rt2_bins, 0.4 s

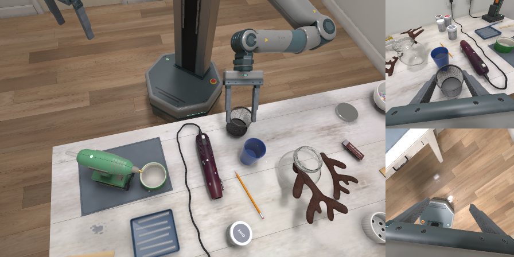R 544 -131 219, 0 0 -100, 0 -100 0, 128. L 491 532 98, 63 41 -66, 55 -84 0, 80. Camera 936 560 772, -42 -20 -88, -51 86 5

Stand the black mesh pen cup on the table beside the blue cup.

0 128 128 128 128 128 128 0 129 127 128 128 128 128 106
